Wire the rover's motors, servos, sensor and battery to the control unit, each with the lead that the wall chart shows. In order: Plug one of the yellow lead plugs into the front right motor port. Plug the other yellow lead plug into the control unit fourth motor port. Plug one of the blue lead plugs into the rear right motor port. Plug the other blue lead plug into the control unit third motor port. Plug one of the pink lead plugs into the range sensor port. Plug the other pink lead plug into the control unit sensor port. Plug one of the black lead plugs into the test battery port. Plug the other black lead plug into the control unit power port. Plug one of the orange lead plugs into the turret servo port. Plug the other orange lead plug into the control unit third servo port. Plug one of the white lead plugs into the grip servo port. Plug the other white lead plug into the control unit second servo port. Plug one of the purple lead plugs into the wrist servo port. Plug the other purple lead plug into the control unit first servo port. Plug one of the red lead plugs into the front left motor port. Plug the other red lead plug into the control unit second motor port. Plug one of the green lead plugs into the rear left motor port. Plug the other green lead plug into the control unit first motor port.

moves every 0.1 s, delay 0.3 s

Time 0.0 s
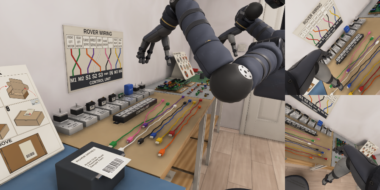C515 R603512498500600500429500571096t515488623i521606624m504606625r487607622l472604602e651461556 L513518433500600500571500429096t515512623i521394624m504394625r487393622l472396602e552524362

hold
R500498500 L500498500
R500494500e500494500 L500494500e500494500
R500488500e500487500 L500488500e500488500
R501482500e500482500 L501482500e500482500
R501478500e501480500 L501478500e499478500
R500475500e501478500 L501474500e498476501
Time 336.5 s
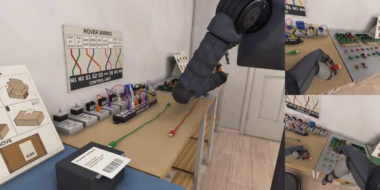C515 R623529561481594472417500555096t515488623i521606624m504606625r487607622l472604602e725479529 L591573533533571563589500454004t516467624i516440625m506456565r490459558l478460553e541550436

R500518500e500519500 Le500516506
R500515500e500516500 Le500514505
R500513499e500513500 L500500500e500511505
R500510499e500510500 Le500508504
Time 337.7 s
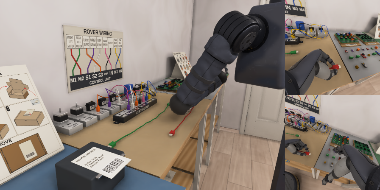C515 R623542561481594472417500555096t515488623i521606624m504606625r487607622l472604602e725493529 L591573533533571563589500454004t516467624i516440625m506456565r490459558l478460553e540561440

R499500499 L460462481493510507500t501493498i501507498r500499500l500499500e458477496
L452462476491512508500t501492498i501508498m500500499r500499499l500499499e452471490
L448463474490513508500t501490497i501510497e451465485
R500500500 L448465473489514509500t502489497i502511497m500499498r499499498e451462479
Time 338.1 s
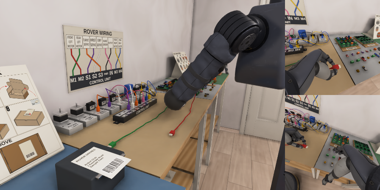C515 R623543561481594472417500555096t515488623i521606624m504606625r487607622l472604602e725493529 L581557528533577555585502447004t516467624i516440625m506456565r490459558l478459553e530555442

L448468472489514510500t502488496i502512496l500500499e454460473
L447471471490514511500t502486495i502513495
L446474469490514511500t501486496
L446477467491514512500t501489497i502511496
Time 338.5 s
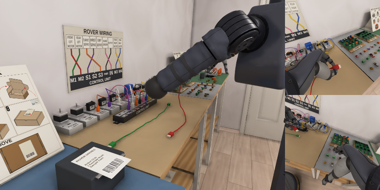C515 R622543561481594472417500555096t515488623i521606624m504606625r487607622l472604602e725493529 L559543516531588536572503431004t516466624i516440625m506455563r490457556l478459552e509539433

L447481465492515512500t500493498i501507498
L447485464492515513500t500494499i501505499m500500501
L447489462492515514500m500501501r500500501l501500501
L448492461493515515500i501506498
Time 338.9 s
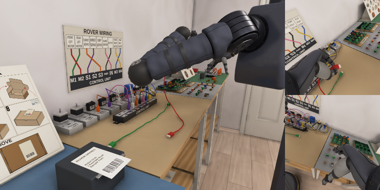C515 R622543561481594472417500555096t515488623i521606624m504606625r487607622l472604602e725493529 L536533501520596519555505417004t516466624i516440625m506455563r490457556l478459551e496523412

L448495460494515515500i501508498m500500501
L448498459495515515500t501492497i501509497
L449500458495516516500t501490497i501510497m500500499l500500499
L449501458496516516500t501489496i502511496r500500499
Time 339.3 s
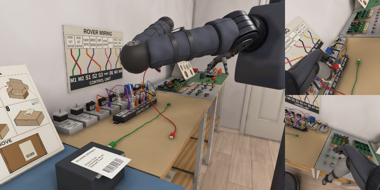C515 R622543561481594472417500555096t515488623i521606624m504606625r487607622l472604602e725493529 L513530484502600506535505406004t516467625i516440625m507456564r490457557l478459552e495507385

L448501459497515516500t501488496i502512496e531440455
L448502459498515516500t501486495i502514495r500499499e532450465
L447503458499515516500e530464472
L447505458500515516500
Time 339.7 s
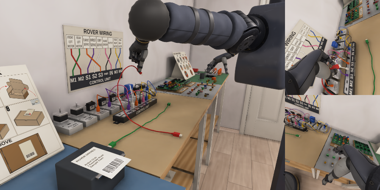C515 R622543561481594472417500555096t515488623i521606624m504606625r487607622l472604602e725493529 L490530467480598502511505401003t516466624i516440625m507455563r490458556l478459551e505483362

L447506460501514516500t501489496i502511496m500499499
L448507461502514516500t500495499i501506499
L449509462503514515500m500500501
L450510463503515515500i501506498r500501501l501500501
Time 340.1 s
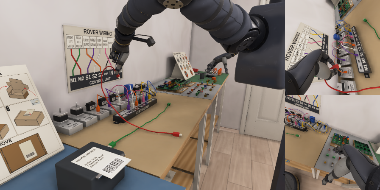C515 R622543561481594472417500555096t515488623i521606624m504606625r487607622l472604602e725493529 L467531450460591509489505401003t516466624i516440625m507455563r490457556l478459551e516472352

L451516463503515515500m500501502
L450523463504514515500
L457536469504512513500
L466548476503510510500
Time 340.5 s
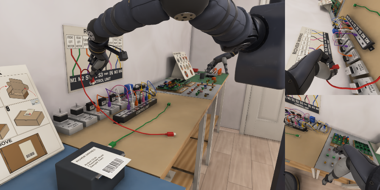C515 R622543561481594472417500555096t515488623i521606624m504606625r487607622l472604602e725493529 L447534436446582522471506405004t516467624i516440625m507455564r490457557l478459552e518479349

L480549486501506506500r500500501
Re500499500 L492542494e490514511
Re500498500 L500537499t500492498i501507498e494516507
L501531500t500493498i501506499
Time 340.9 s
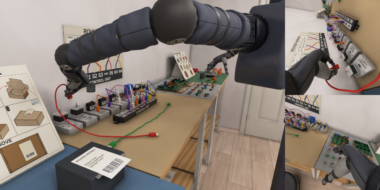C515 R622543561481594472417500555096t515488623i521606624m504606625r487607622l472604602e725493529 L430550424439571535455505411004t516467624i516440625m507456564r490458557l479459552e513490351

L501527500
L500519499t500494498
L501511500i501507498m500500501
L501505500
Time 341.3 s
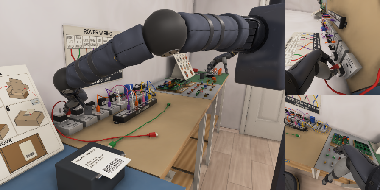C515 R623543561481594472417500555096t515488623i521606624m504606625r487607622l472604602e725492529 L429565424438570536454505411004t516466624i516440626m507456564r490458558l479459552e510497355

hold
hold
hold
L501503499500501502500
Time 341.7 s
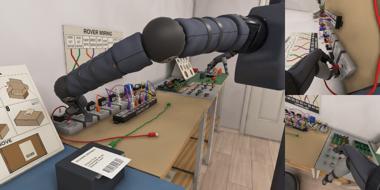C515 R622543561481594472417500555096t515488623i521606624m504606625r487607622l472604602e725492529 L430569424438570536454504411004t516467624i516440626m507456565r490458558l479459552e510500356

L502505499501501504500
L501505499
L501504499
L500503499
L501502499
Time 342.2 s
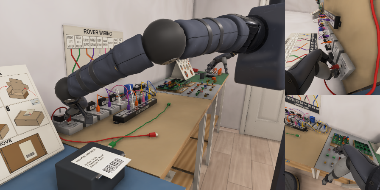C515 R622543561481594472417500555096t515488623i521606624m504606625r487607622l472604602e725492529 L430571424436568537453504412004t516467624i516440626m507456565r490458558l479459552e510502356

hold
L501501499501500499500
hold
hold
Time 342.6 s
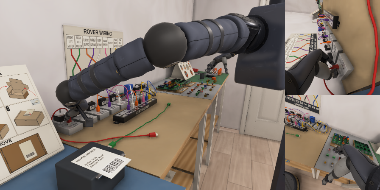C515 R622543561481594472417500555096t515488623i521606624m504606625r487607622l472604602e725492529 L430572424436567537453504412004t516467624i516440626m507456565r490458558l479459552e511503356

hold
L500499500499500501500
L500498501t501492498i501509497m500500499r500500499e503502498
L500495501498500501500t501494499i501506498e504503497
